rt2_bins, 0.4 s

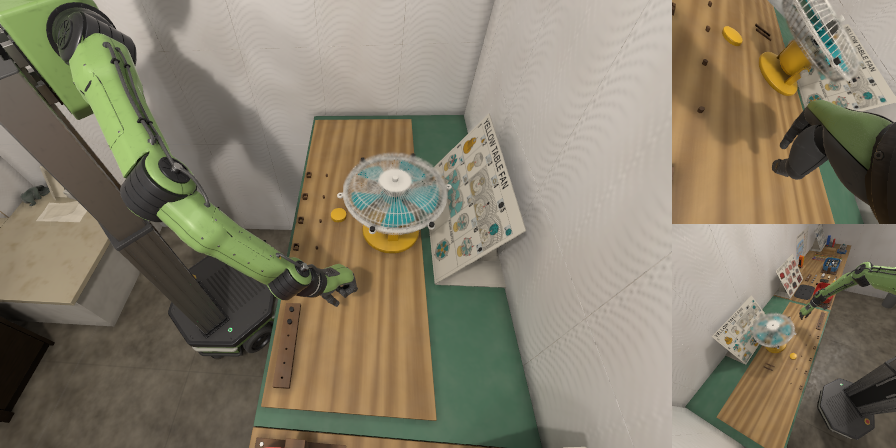R 191 -685 91, -1 -24 -97, 100 6 -2, 10, tips 15 29 125, 15 64 126, 6 44 74, -10 40 66. Base. Camera -38 -991 887, 38 48 -79, 73 -68 -7

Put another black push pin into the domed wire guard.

0 64 160 115 163 113 141 227 128 128 128 128 128 128 128 128 128 128 128 128 128 128 128
